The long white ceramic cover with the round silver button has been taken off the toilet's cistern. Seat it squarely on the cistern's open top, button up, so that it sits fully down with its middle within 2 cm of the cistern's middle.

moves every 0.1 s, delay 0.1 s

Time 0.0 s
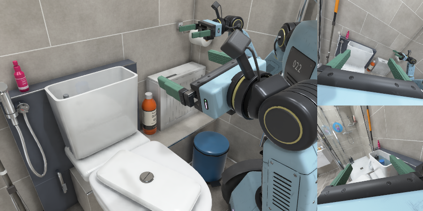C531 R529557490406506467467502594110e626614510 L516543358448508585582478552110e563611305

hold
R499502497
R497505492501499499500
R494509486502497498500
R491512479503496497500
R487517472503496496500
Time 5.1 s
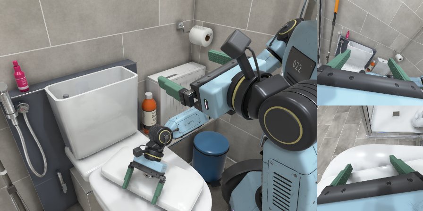C531 R484668384464573442415500552110e566613450 L516543358448508585582478552110e563611305

R520506537
R521506537
R521506537
R520506537
R520506535
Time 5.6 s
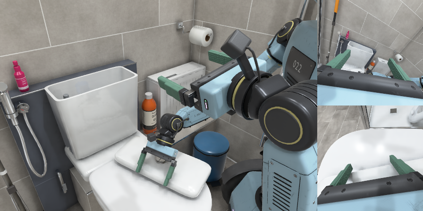C531 R495668403464573443415499553110e578621470 L516543358448508585582478552110e563611305

R520506533
R517506529
R514505526
R510505519
R507505512
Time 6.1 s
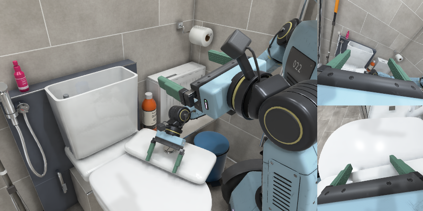C531 R503668417464573443415499553110e587622484 L516543358448508585582478552110e563611305

R504505507
hold
R502505504501501498500
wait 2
R503505506
R505503508500501498497
R505495507498502496500
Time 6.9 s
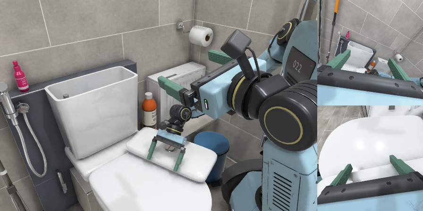C531 R504668418464573443415499553110e589622486 L516543358448508585582478552110e563611305

R503484503495504494494
R500472501492505493500e500498503
R501468502490505491494
R503473506488505490500
R505481512487506490494
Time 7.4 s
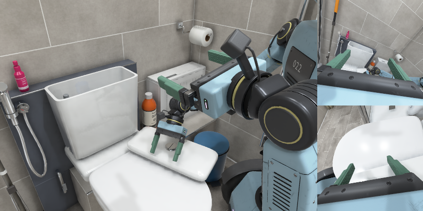C531 R505658420468570437419515557095e590621489 L516543358448508585582478552110e563611305

R508488517486506490500
R509492520486506490494
R509495521486506490500
R509495521487505490494
R510495522487505490500
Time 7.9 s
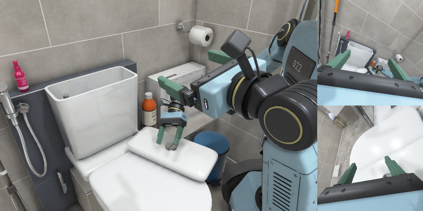C531 R510651429472558423432544558083e596620495 L516543358448508585582478552110e563611305

R510496523487506490497
R511498525487506490500
R512500527486506490500
R513502529486506490500
R514503530487505490496
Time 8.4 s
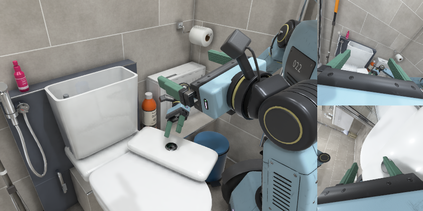C531 R516649443473542413449570550074e604620500 L516543358448508585582478552110e563611305

R514503531487505490500e514501503
R514503531487506490497
R514503531487506490500
R513504530487505490500
R510510524487505490500
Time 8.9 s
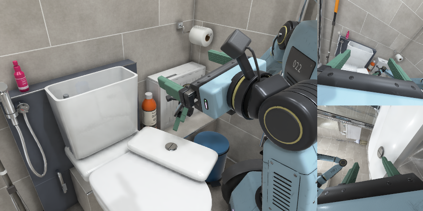C531 R523651460470524408469589534067e612619502 L516543358448508585582478552110e563611305

R507516517487506490500
R503526508486506489500
R499533501487505490500
R497533496489505492500
R498528495491504493500
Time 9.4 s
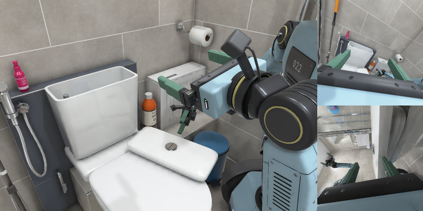C531 R526662469463507407490599511067e609622497 L516543358448508585582478552110e563611305

R499522496494503494500
R498514498496502496500
R499508499
R500503500500500499500
R500501500
